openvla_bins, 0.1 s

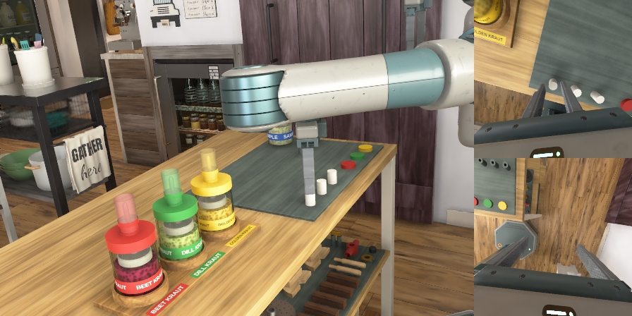R 586 -363 1592, 10 94 34, 53 -34 78, 128. L 175 65 1171, 10 94 34, 11 -35 93, 40. Base. Camera 532, -10 -94 -34

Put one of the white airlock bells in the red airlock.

128 128 128 128 128 128 255 128 130 129 128 128 128 80 128 128 128
